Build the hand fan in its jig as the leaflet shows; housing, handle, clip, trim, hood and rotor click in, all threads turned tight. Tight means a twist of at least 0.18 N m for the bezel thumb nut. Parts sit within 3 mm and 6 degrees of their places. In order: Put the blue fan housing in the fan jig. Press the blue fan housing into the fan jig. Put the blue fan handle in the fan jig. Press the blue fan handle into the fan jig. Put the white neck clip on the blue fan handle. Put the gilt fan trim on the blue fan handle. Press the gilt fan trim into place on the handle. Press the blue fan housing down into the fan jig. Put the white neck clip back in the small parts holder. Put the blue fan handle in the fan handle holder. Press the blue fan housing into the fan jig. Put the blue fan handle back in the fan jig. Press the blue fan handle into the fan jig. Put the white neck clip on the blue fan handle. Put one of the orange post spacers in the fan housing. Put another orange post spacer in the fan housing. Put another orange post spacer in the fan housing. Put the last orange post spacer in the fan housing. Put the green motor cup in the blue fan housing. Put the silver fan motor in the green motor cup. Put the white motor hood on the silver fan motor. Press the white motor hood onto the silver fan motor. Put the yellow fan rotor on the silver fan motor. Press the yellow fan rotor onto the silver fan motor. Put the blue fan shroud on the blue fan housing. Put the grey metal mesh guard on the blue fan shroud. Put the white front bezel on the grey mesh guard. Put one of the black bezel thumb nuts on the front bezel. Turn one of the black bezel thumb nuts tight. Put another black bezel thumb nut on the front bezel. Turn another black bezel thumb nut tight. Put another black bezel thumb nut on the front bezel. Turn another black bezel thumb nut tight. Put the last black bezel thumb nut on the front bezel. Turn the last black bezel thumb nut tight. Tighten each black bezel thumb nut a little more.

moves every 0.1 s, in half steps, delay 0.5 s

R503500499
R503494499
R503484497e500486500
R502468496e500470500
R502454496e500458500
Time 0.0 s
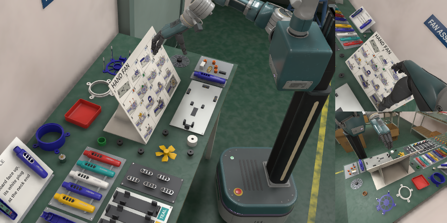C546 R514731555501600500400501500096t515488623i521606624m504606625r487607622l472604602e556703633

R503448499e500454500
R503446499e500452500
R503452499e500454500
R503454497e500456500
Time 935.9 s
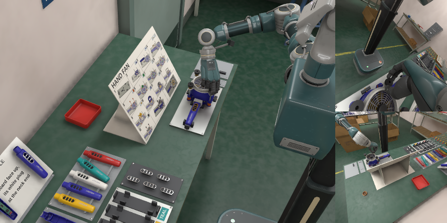C546 R562777553502600501508501400018t515531624i524564625m506563625r490541556l478541551e628701572

R503500499500578500500t502513496i498492497
R501500498502568501500t502514496i498491497
R502498496502556501500
R501498498502548501500
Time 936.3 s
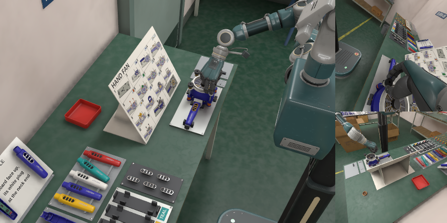C546 R562777553501600501438501422018t515531624i524564626m506563625r490543556l478542551e644693570

R501500498502548501500t502511497i499493498m500495498
R502498496500550500500
R502498496500550500500t502510497m500496498
R501500498502552501500t502511497
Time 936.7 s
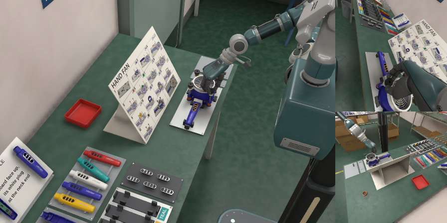C546 R562777553501600501407501463018t515531624i524564626m506563625r490543556l478542551e652687568

R501498498502552501500t502512497i498492498m499494498
R501498498502546501500t502510497i499493498m499495498
R501498498500538500500
R501498498500524500500i499493498m500496499
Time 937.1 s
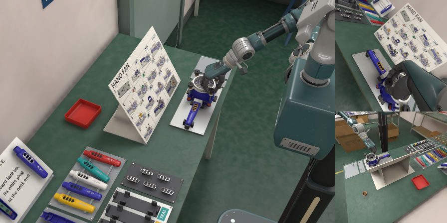C546 R562777553501600500400501497018t515531624i524564626m507563625r490543556l478542551e654685567

hold
hold
hold
Rt501505499i499497499m500498499
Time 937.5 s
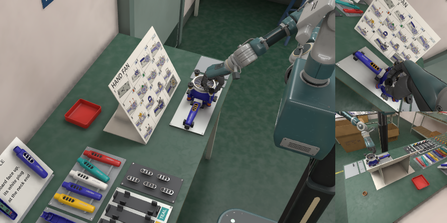C546 R562777553501600501405501530018t515530624i524564626m506563625r490543556l478542551e653687567

Rt500501500i501500500m500500499
Rt500499500i500501500m500501500
Rt500499500i500502500m500502500
Rt500498500i499502500m500502500
Rt500497500i500503500m500503500
Ri500503500m500503500
Rm500503500r500499502l500499501
Rr500498506l501498505
